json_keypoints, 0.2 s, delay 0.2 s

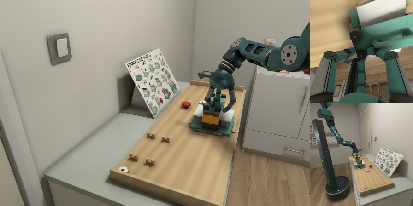R 200 -449 135, 1 0 -100, -98 -22 -1, 34, tips 0 -26 153, 22 12 152, -22 13 152. Base. Camera 569 315 528, -13 -90 -42, -99 14 -1
{"arm": {"points": [199.0, -449.2, 254.8, 226.3, -443.2, 135.0, 173.5, -454.9, 134.6], "thumb": [0.0, -25.6, 152.8], "index": [21.6, 12.5, 152.0], "middle": [-22.0, 12.7, 152.0]}, "base": [0.0, 0.0, 0.000]}

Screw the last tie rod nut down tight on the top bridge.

{"arm": {"points": [200.5, -450.2, 254.4, 221.7, -445.3, 134.5, 180.1, -454.4, 134.3], "thumb": [0.0, -16.6, 152.8], "index": [15.1, 8.5, 153.0], "middle": [-15.5, 8.7, 153.0]}}
